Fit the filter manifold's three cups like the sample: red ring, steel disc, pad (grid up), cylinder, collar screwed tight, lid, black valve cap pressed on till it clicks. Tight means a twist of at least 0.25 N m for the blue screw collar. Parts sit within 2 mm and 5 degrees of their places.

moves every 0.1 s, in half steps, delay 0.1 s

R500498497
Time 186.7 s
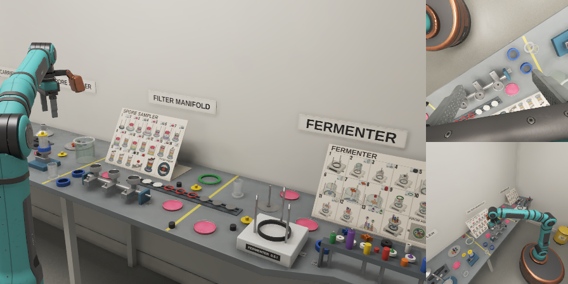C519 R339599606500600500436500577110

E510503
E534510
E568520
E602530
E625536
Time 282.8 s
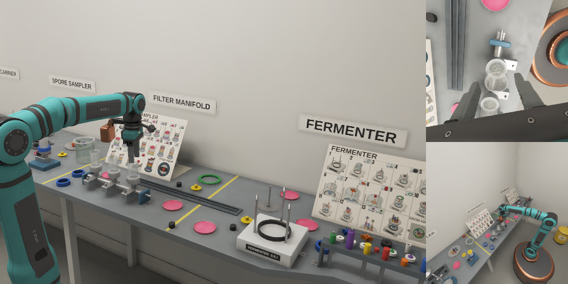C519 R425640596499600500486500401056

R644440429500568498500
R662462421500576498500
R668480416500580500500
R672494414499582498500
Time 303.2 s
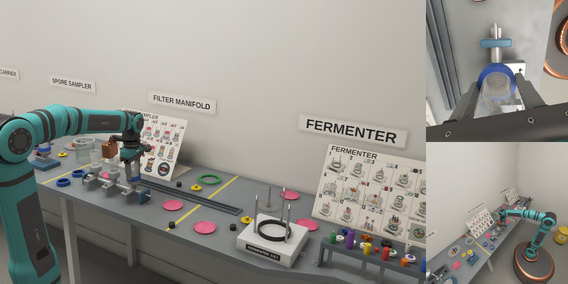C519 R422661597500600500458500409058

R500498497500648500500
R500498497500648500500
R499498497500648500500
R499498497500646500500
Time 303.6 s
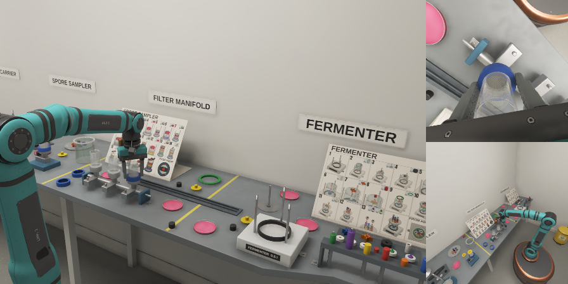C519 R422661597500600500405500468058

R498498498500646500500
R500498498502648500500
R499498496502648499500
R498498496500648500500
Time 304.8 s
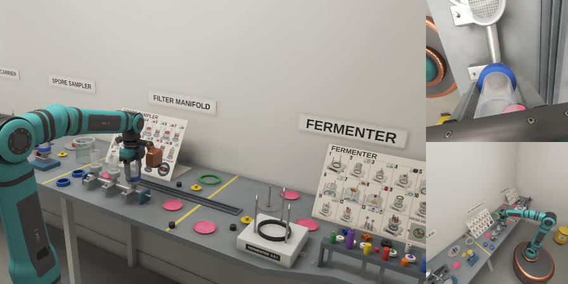C519 R422662597500600500553500585058

R499498499500648500500
R498498499500648500500
R498498499500632500500
R498498498500588500500
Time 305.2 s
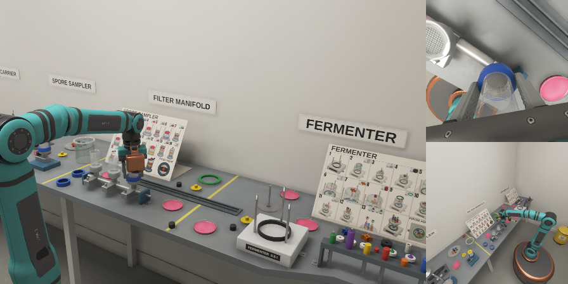C519 R422662597500600500595500530058

R498498498500546500500
hold
hold
hold
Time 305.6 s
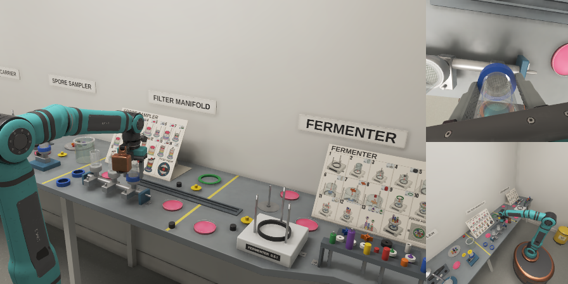C519 R422662597500600500598500482058

R500498498500500500512
hold
hold
hold
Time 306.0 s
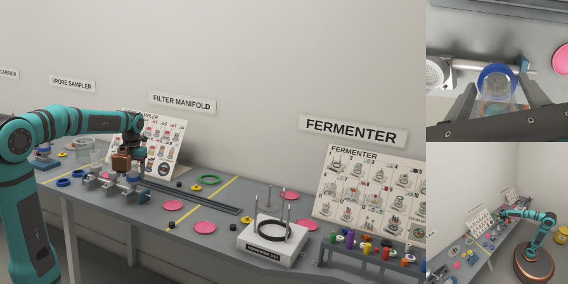C519 R422662597500600500598500481070

R500498498500496500500
R500498498500464500500
R500498498500420500500
R498496498500380500500
R498496498500360500500
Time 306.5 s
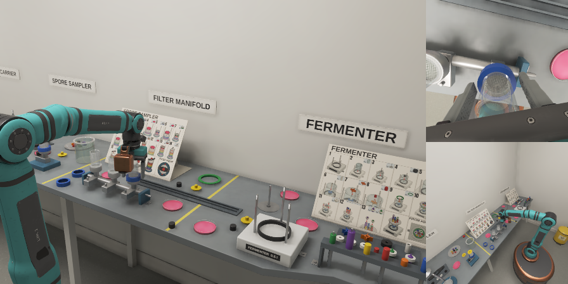C519 R422662597500600500600500496070

R498496498500354500500
R501496498501352498500
R500498500501352498500
R499498499501352499500
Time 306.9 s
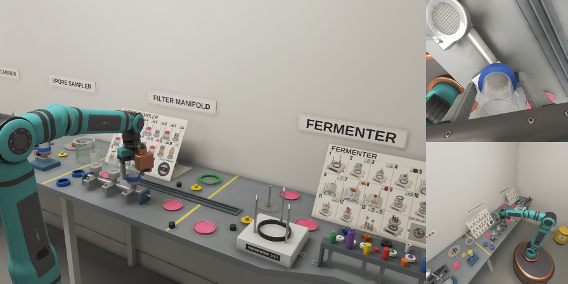C519 R422661597500600499574501568070

R499498498500352500500
R499496498500352500500
R500496498500352500500
R498496498500352500500
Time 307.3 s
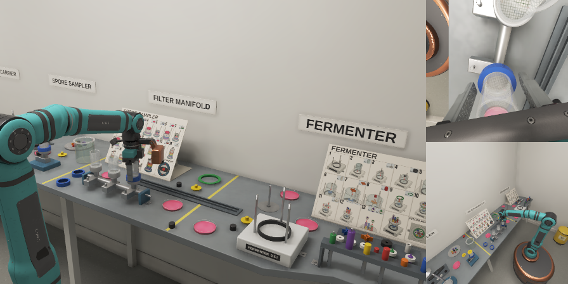C519 R422661597500600500501500600070

R498496498500352500500
R499498497500354500500
R500498497502354501500
R500498497501354501500
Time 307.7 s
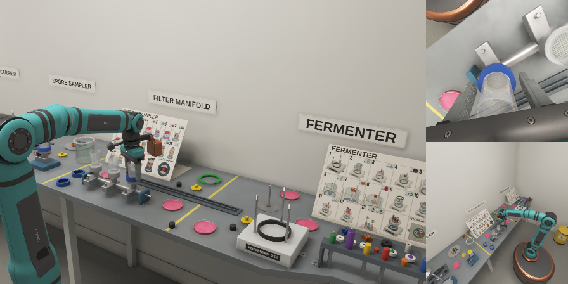C519 R422661597500600500428501569070

R499498498501352502500
R499498498500352500500
R500498498500352500500
R500498498500352500500
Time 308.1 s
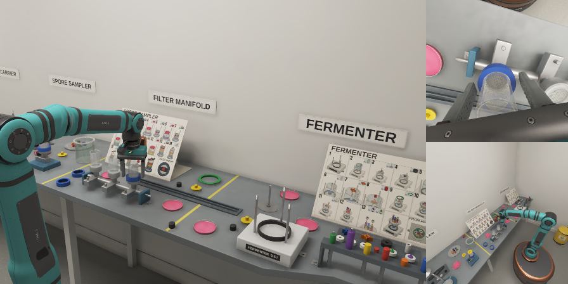C519 R422661597500600500400500495070

R501496498500352500500
R499498497500352500500
R498498499500354500500
R499498498500354500500
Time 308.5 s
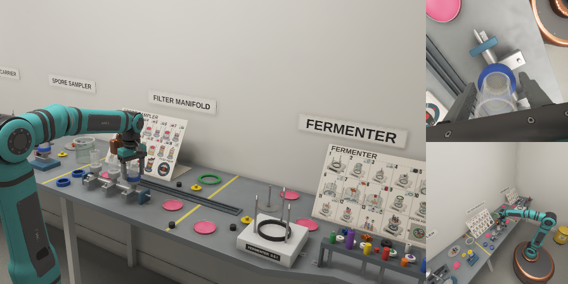C519 R422661597500600500435500424070

R499498498500354500500
R499498498500352500500
R500498498498352500500
R500498498498352500500
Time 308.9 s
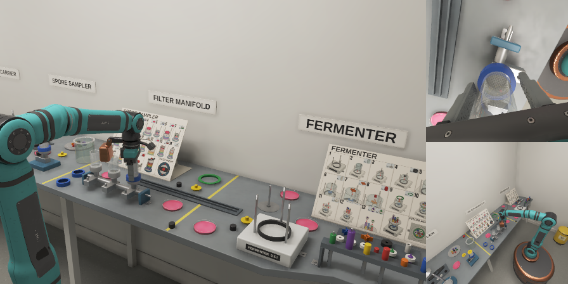C519 R422661597500600500511500401070

R501498498498366499500
R498498499500406500500
R498496499500450500460
R499496498500482500460
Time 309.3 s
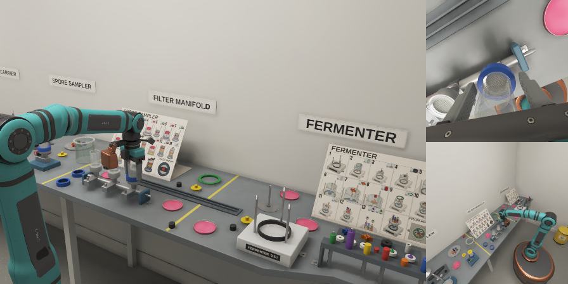C519 R422661597500600500575500434070

R499498498500496500460
R499498498500500500490
R499498498500514500490
R499498498500556500490
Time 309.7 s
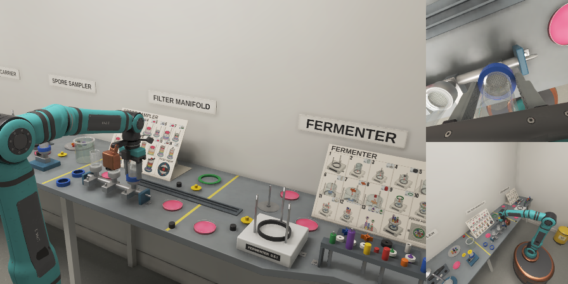C519 R422661597500600500580500441058

R499498498500598500500
R499498498500630500500
R500498497500642500500
R499498497500646500500
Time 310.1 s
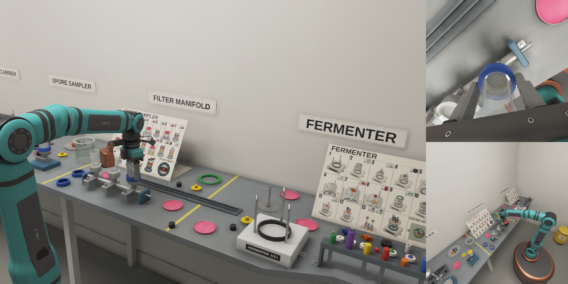C519 R422661597500600500550500413058

R499498497500648500500
R500498498500648500500
R500498498500648500500
R499498498500648500500
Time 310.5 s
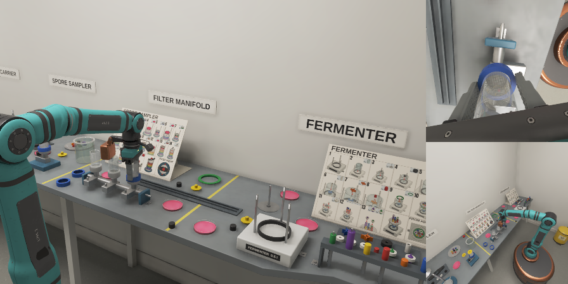C519 R422661597500600500472500404058

R499498498500648500500
R499498498500648500500
R500498497500648500500
R499498497500648500500
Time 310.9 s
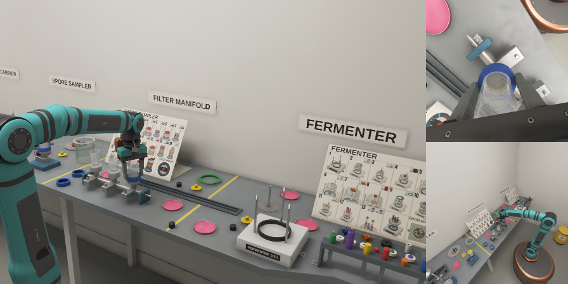C519 R422661597500600500411500455058

R499498498500648500500
R498498498500648500500
R500498498500648500500
R499498498500648500500
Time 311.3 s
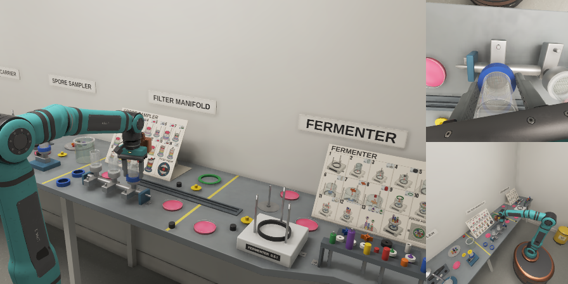C519 R422662597500600500406500534058

R499498498500648500500
R499498499500648500500
R500498497500646500500
R499498497500646500500
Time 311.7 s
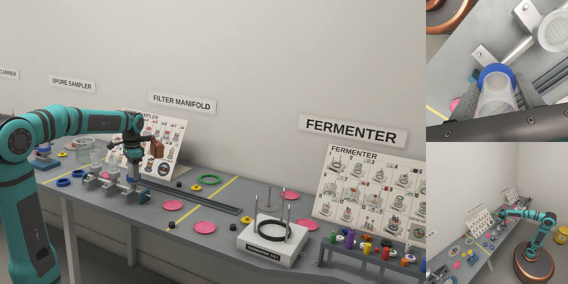C519 R422662597500600500461500592058

R498498498500648500500
R498498498500648500500
R500498498500648500500
R499498498500648500500
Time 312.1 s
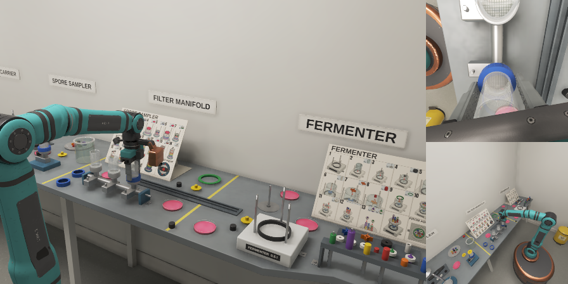C519 R422662597500600500540500592058

R499498498500648500500
R499498499500648500500
R498498499500646500500
R499498497500618500500
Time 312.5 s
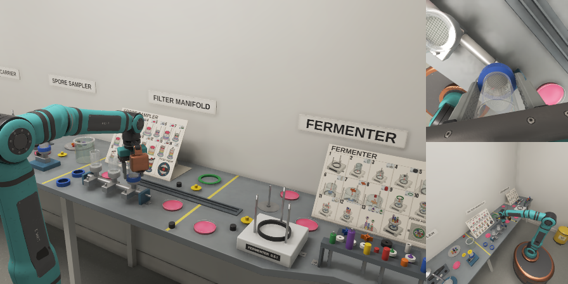C519 R422662597500600500594500534058

R498498498500576500500
hold
hold
hold
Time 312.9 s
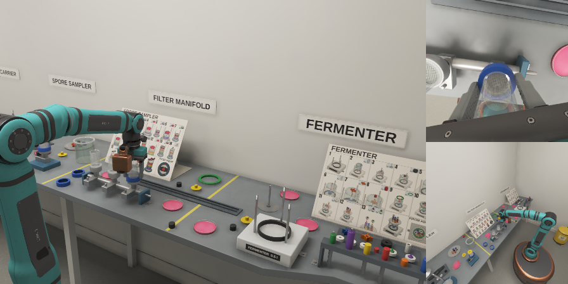C519 R422662597500600500598500482058

hold
R500498498500500500511
hold
hold
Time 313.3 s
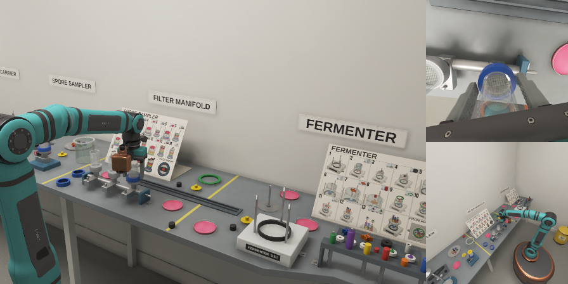C519 R422662597500600500598500481070

hold
R500496498500490500500
R500496498500450500500
R500496498500404500500
R498498498500368500500
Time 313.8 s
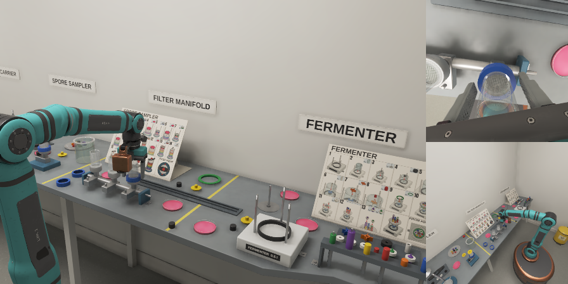C519 R422662597500600500599500487069

R498498498500354500500
R498498498500350498500
R499498497501348498500
R498498499501348498500
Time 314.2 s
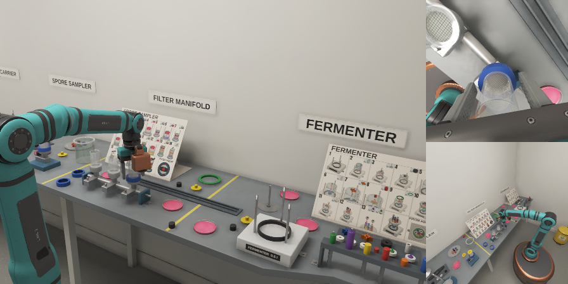C519 R422662597500600499581501558069

R499498499500348500500
R499496498500348500500
R499496498500348500500
R500496498500348500500
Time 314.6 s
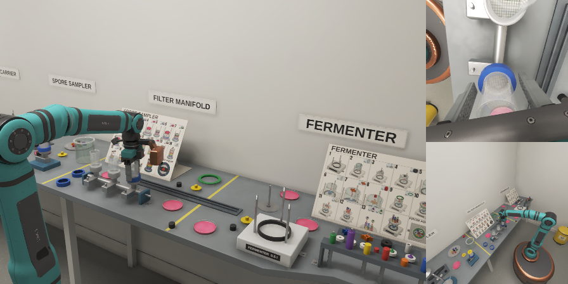C519 R422662597500600500521500598069

R500498498500360500500
R501498498500400500500
R499498497502446501460
R498498499502480501460
